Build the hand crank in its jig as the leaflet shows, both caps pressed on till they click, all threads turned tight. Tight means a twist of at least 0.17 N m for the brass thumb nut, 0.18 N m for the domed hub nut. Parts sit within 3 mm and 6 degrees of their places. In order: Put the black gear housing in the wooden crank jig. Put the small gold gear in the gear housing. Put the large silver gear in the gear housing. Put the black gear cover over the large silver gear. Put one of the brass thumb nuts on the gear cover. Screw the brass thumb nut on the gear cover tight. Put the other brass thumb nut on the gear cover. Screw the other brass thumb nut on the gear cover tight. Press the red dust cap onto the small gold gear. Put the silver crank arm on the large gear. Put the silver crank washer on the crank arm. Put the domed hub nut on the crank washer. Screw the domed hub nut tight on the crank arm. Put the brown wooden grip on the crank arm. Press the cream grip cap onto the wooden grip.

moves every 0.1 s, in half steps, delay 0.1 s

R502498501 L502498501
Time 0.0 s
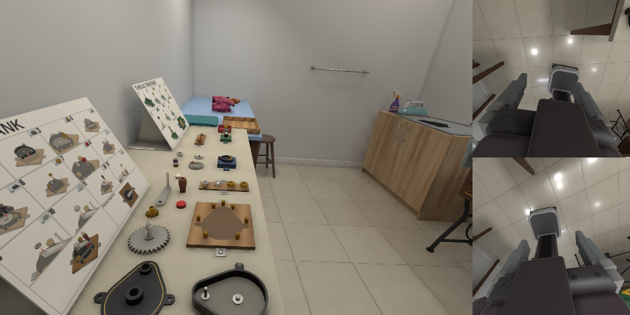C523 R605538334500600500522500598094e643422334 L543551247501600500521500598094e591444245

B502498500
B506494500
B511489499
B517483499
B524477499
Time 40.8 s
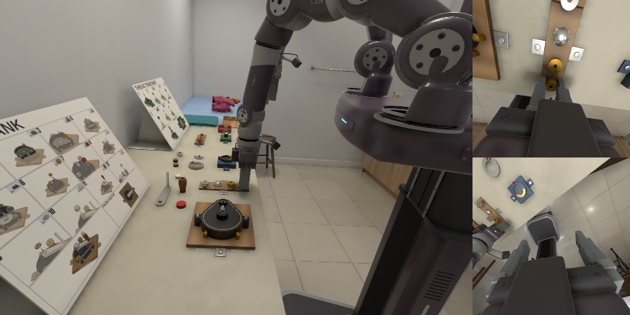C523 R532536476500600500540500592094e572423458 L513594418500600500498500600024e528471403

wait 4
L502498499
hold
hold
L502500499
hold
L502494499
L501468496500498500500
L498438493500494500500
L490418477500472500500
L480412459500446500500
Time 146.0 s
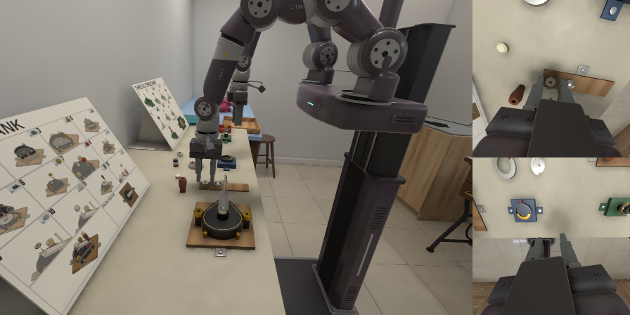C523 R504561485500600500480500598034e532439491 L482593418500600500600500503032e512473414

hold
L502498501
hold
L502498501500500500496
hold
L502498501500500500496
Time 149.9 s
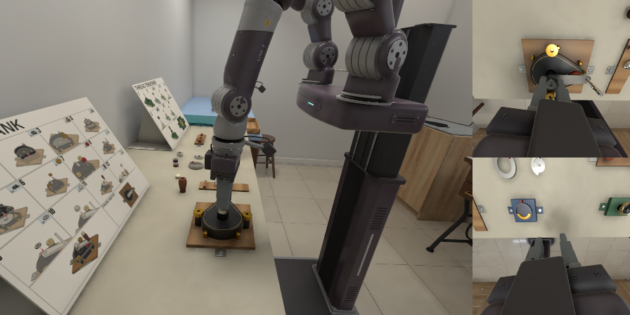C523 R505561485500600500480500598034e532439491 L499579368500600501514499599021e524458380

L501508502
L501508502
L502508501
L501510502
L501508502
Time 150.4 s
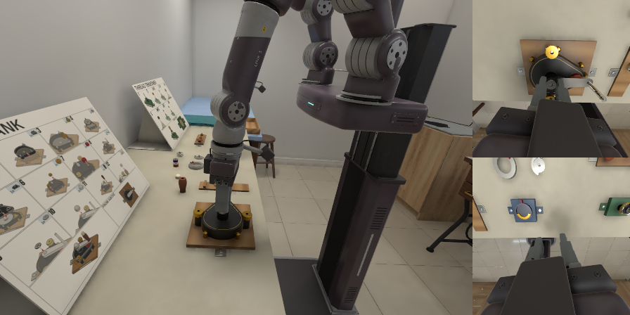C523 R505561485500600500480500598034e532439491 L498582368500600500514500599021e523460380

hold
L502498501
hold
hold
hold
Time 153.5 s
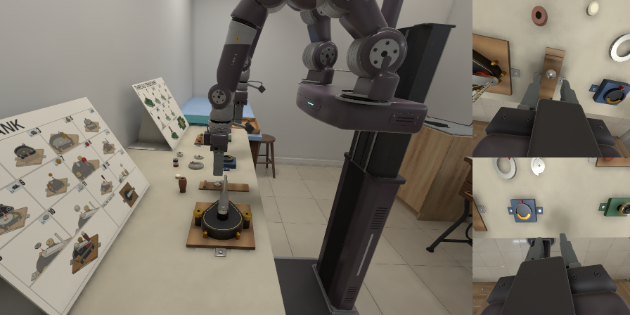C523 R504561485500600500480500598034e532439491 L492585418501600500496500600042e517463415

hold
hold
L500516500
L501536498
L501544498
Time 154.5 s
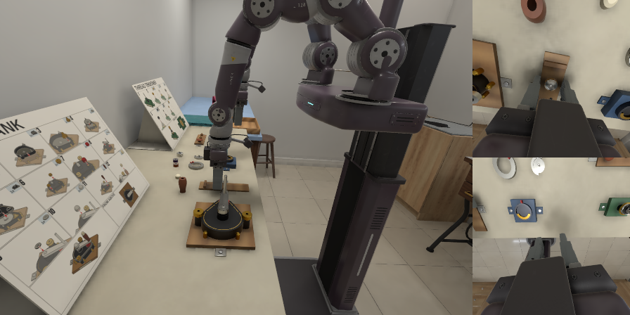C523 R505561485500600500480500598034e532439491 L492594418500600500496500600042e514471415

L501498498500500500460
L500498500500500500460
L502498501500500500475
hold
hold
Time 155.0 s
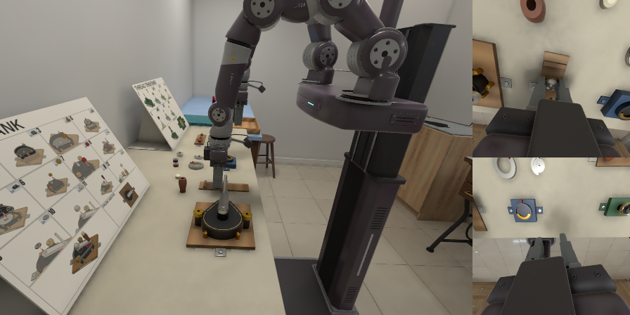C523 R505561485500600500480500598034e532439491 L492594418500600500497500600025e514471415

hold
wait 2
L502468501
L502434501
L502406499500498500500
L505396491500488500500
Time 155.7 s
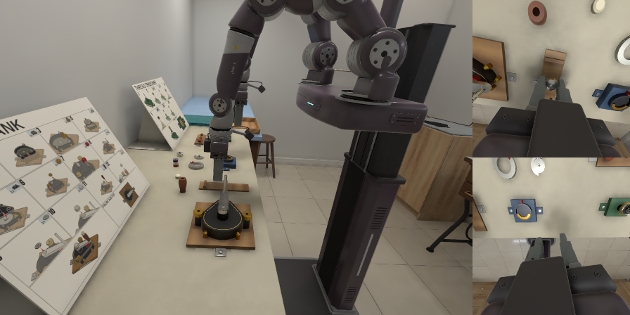C523 R505562485500600500480500598034e532439491 L492583418499600500496500600025e518461415

L505398472500462500500
L509414453501436498500
L510440440501418498500
L509464434501408498500
L510482432501404498500
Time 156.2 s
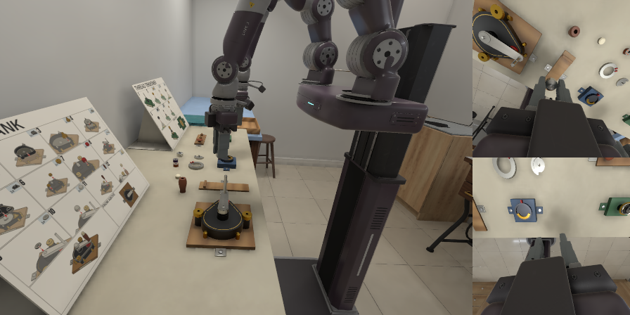C523 R505561485500600500480500598034e532439491 L493564406499600501442499582025e527445406

L512492433500404500500
L512496433500406500500
L512498433500404500500
L512498433500406500500
L512500433500404500500
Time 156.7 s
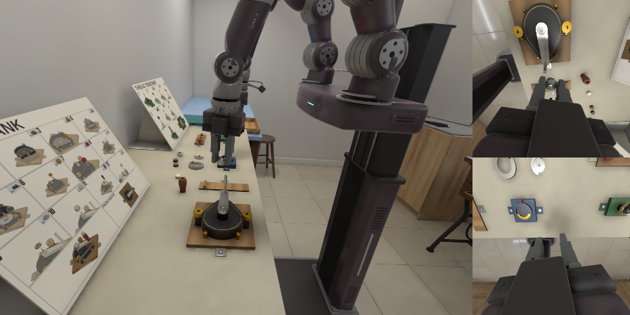C523 R505561485500600500480500598034e532439491 L496563389499600501400499509025e528444395

L512504433500406500500
L512510433498406499500
L511526437498408499500
L510546440500414500500
L508556456500438500500
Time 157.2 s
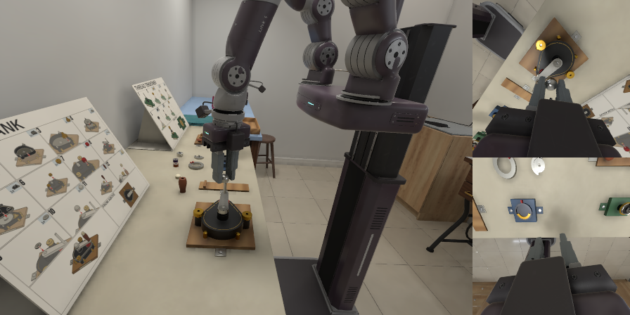C523 R505561485500600500480500598034e532439491 L498569372500600501427500432025e528449383

L506556477498466499500
L504536493
L502512501499498502500
hold
hold
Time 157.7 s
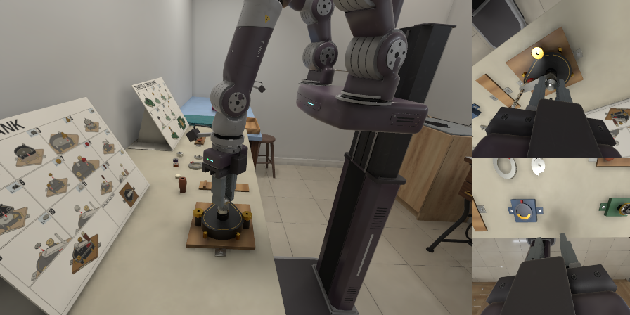C523 R505561485500600500480500598034e532439491 L498577369499600500438500422025e525456380

hold
L502504501
L504508501
L503510503
L503508503
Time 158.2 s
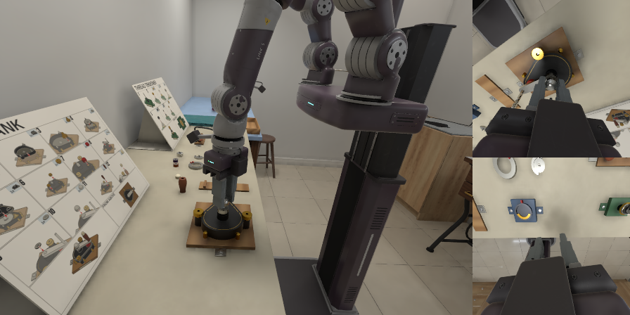C523 R505561485500600500480500598034e532439491 L498579369499600501438500422025e524457380

L503508503
L502508501
hold
L501498502
hold
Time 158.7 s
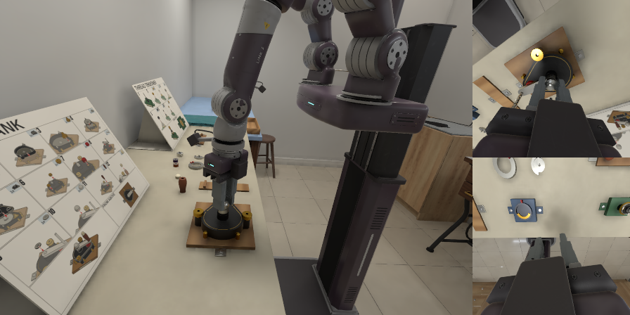C523 R505561485500600500480500598034e532439491 L499580369499600500438500422025e524458380

hold
hold
hold
hold
R487508478498494508500
R474518452495486517500
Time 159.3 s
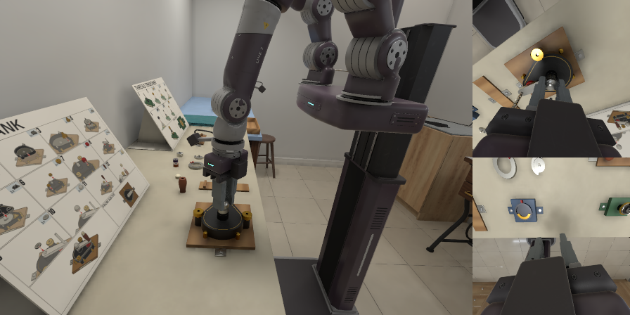C523 R503562484498600499479500598034e531440490 L499580369499600500438500422025e524458380

R464524426494480523500
R460526411491476527500
R463524399488474530500
R468522394486474529500
R476516390486476529500
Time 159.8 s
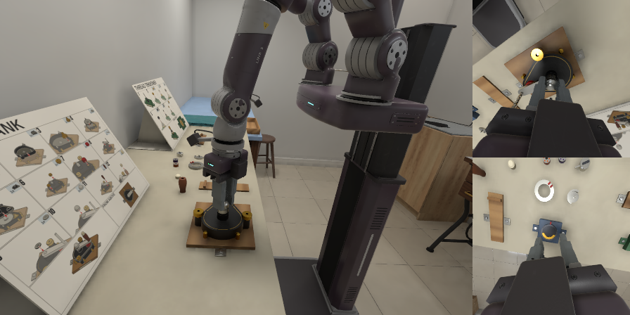C523 R493569461476597489459500591034e530448477 L498580369499600500438500422025e524458380

R485514386484476529500
R494510384483474526500
R502508387481474526500
R508504386481474526500
R516502386481474524500
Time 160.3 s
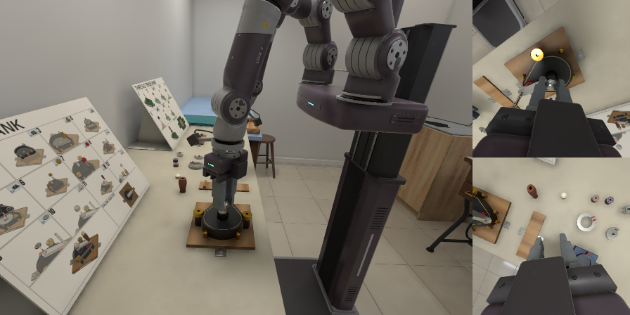C523 R491572431459586470440500580034e533457463 L498580369499600501438500422025e524458380

R524500388480474521500
R532498390478476521500
R539496394478476519500
R543494400479476517500
R541492416481478516500
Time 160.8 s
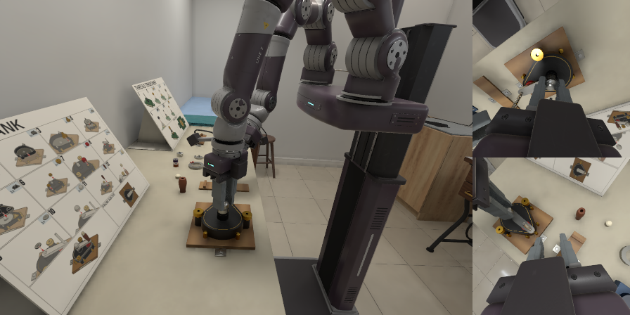C523 R498572403454571447424500566034e540465451 L498580369499600501438500422025e524458380

R533492438484484512500e523528483 Le498502499
R519496468490490506500
hold
R502496501
hold
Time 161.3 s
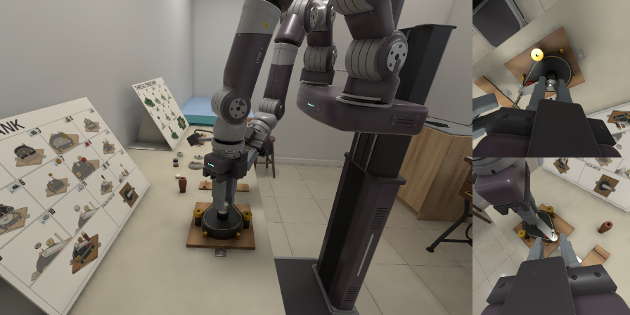C523 R502572394455565439420500559034e543469449 L498580369499600500438500422025e524458380

hold
hold
hold
R503498503
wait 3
R489508495500502500500
R476518487
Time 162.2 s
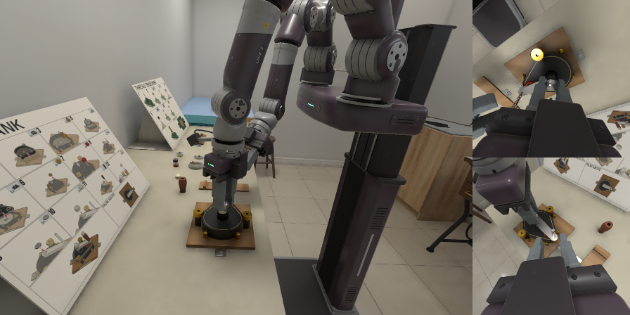C523 R501572394454565439420500560034e542470449 L499580369499600500438500422025e524458380

R474520483499502502500
R479518484
R486518484
R490516485
R494510490
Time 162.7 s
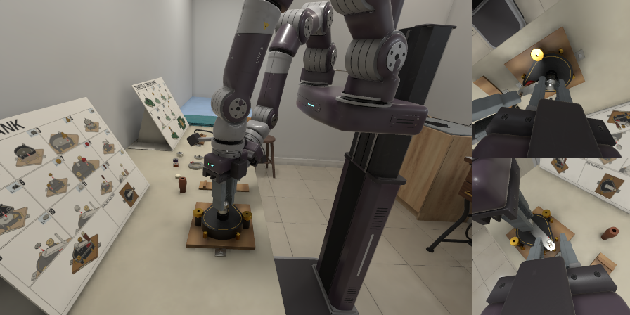C523 R496578389453564439420499560034e540477446 L498580369499600501438500422025e524458380

hold
hold
hold
R501498502500500500478
hold
hold
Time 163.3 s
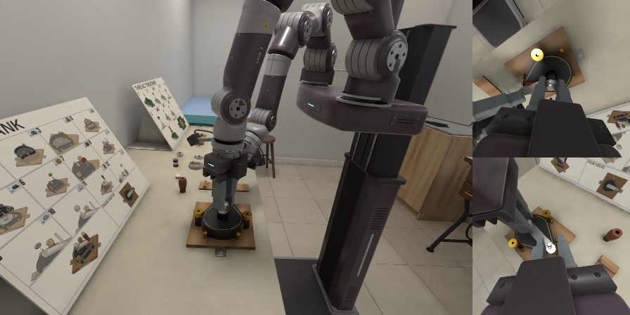C523 R495579389453564439420499560012e540478446 L498580369499600501438500422025e524458380

hold
hold
hold
L504498501498546499500
L503498503498592499500
L501498502498612499500
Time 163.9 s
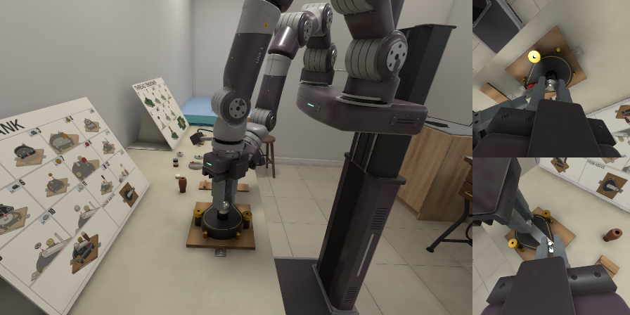C523 R495579389453564439420500560012e540478446 L499580369500600500416500445025e524458380

L501498502498612499500
L501498502498612499500
L503498503500612500500
L504498501500612500500
L504498501499612502500
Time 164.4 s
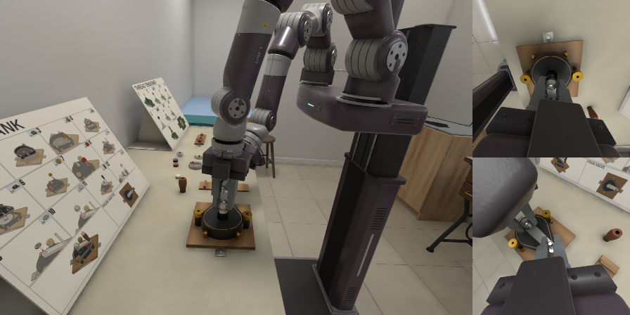C523 R495579389453564439420500560012e540478446 L499580369500600500410500544025e524458380

L501498502498614499500
L501498502498612499500
L501498502498614499500
L502498501500614500500
L502498501500614500500
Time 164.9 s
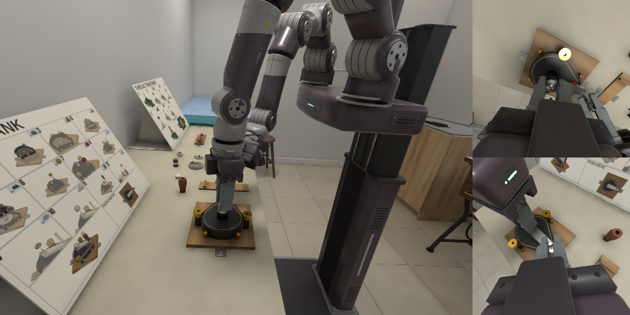C523 R495579389453564439420500560012e540478446 L499580368500600500491500600025e524458380

L502498501499614502500
L503498503498612501500
L503498503498612501500
L501498502498612499500
L502498501498612499500
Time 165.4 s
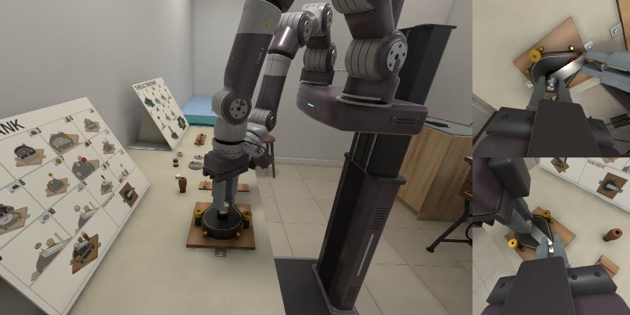C523 R495579389453564439420500560012e540478446 L499580368499600500581500558025e524458380

L502498501498614499500
L502498501498612499500
L501498502498612499500
L501498502498614501500
L501498502498614501500
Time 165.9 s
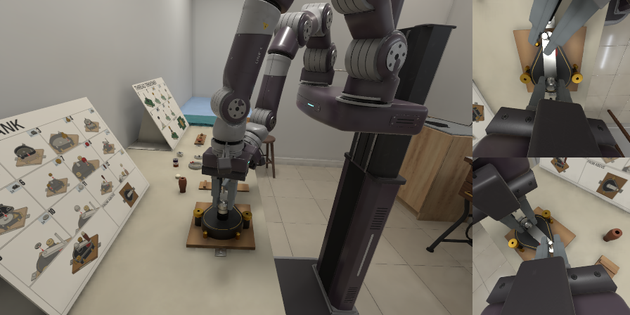C523 R495579389453564439420500560012e540478446 L499580368500600500592500460025e524458380

L502498501500606500500
L502498501500568500500
hold
hold
hold
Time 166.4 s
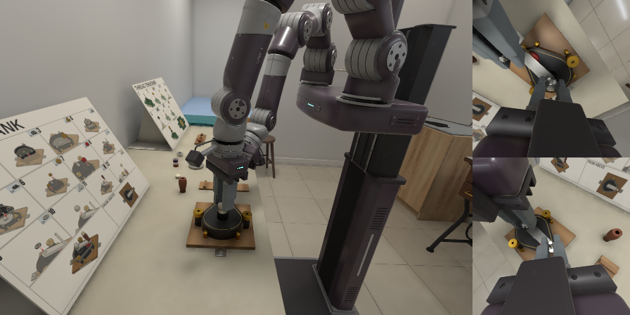C523 R495579389453564439420500560012e540478446 L499580368500600500560501420025e524458380

L501498502500456500510
L501498502500408500508
L501498502500388500500
L501498502502388501500
L501498502502388501500
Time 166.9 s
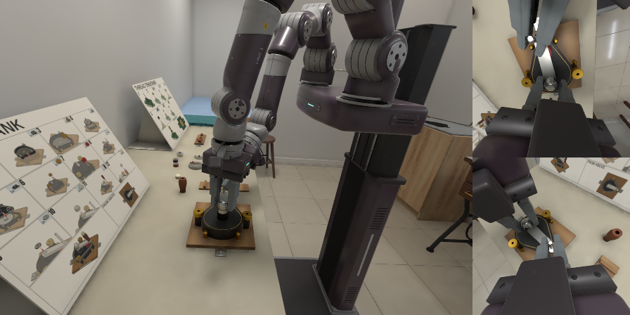C523 R495579389453564439420500560012e540478446 L498580368500600500598501481033e524458380

L503498503500386500500
L503498503500386500500
L501498502502386501500
L501498502502388501500
L502496501502386501500
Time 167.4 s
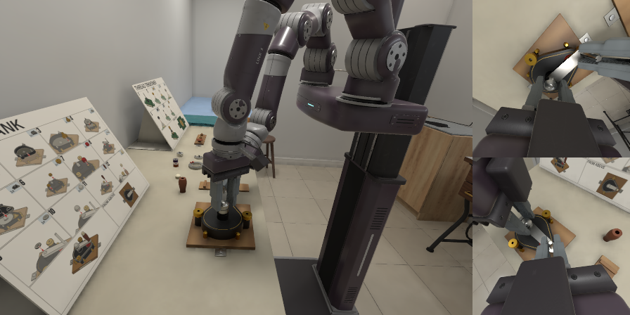C523 R495579389453564439420500560012e540478446 L499580369499600500565500576033e524458380

L501496502500388500500
L501498502500386500500
L501498502502386501500
L501498502502386501500
L501498502502388501500
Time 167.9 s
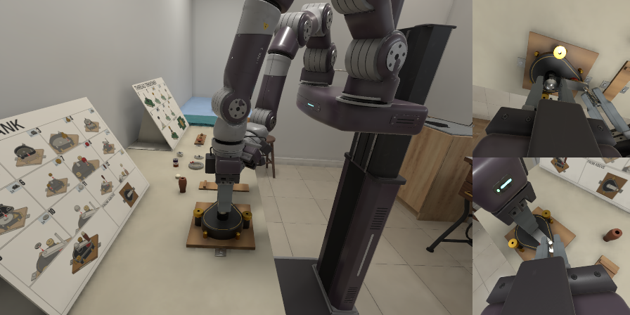C523 R495579389453564439420500560012e540478446 L499580369500600500468500595033e524458380

L501498502502386501500
L502498501502386501500
L502498501502386501500
L503498503500386500500
L503498503500386500500
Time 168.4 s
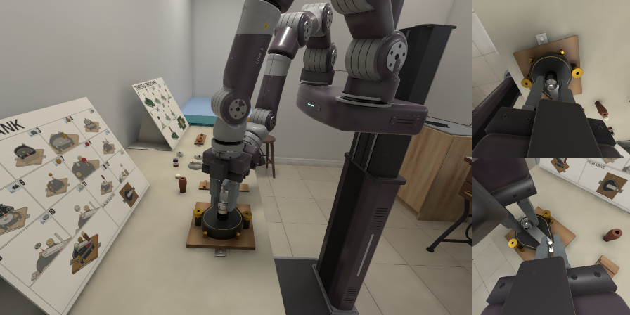C523 R495579389453564439420499560012e540478446 L499580368500600500402500520033e524458380

L501498502502388501500
L501498502502388501500
L501498502500386500500
L501498502500386500500
L501496502501386502500
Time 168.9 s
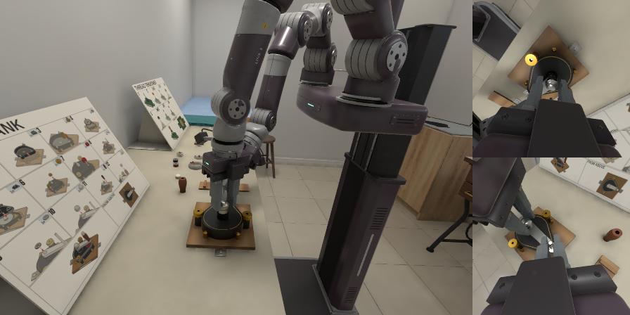C523 R495579389453564439420499560012e540478446 L499580369500600500433500425033e524458380

L502496501501388502500
L502498501500386500500
L501498502500394500500
L501498502500434500500
L501498502500474500500
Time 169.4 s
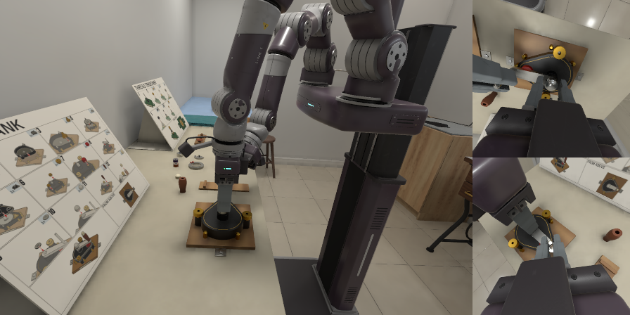C523 R495579389453564439420499560012e540478446 L499580369500600500517500402033e524458380

hold
hold
L501498502500548500467
L501498502500594500500
L503498503498614499500
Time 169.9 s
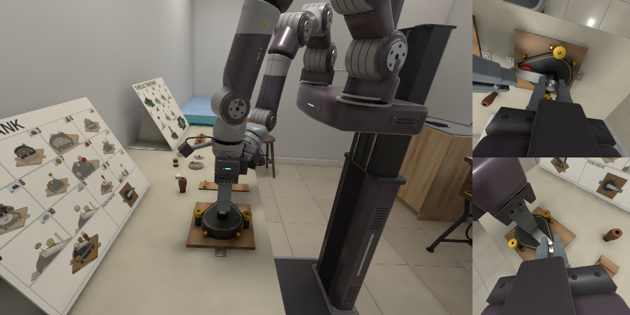C523 R495579389453564439420499560012e540478446 L498580369500600500487500401025e524458380

L503498503498614499500
L503498503500612500500
L503498503500614500500
L501498502498614499500
L501498502498614499500
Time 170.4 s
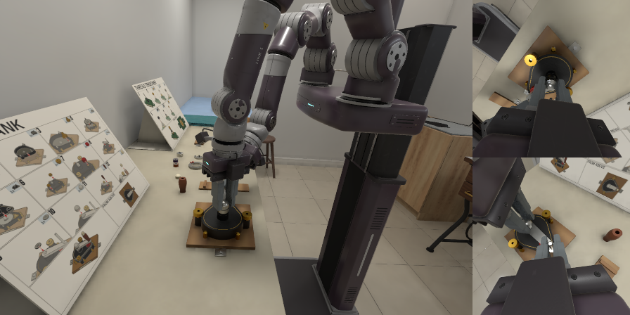C523 R495579389453564439420499560012e540478446 L499580368500600500408500462025e524458380

L501498502500614500500
L501498502500612500500
L501498502500612500500
L503498503498614499500
L503498503498614501500
